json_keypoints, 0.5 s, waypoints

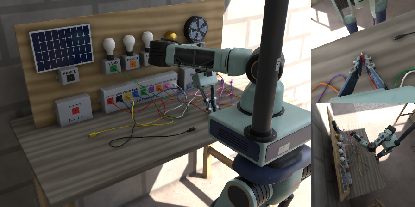R 365 -120 28, -50 7 -86, 13 99 1, 11. Base. Camera -566 803 684, 75 -50 -43, -56 -83 -3
{"arm": {"points": [424.7, -128.3, 131.4, 363.0, -135.2, 27.5, 367.0, -104.4, 27.7]}, "base": [0.0, 0.0, 0.000]}

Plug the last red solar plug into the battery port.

{"arm": {"points": [437.4, -70.7, 279.4, 382.1, -95.2, 175.3, 376.9, -75.9, 175.5]}, "base": [0.1, 0.0, 0.000]}
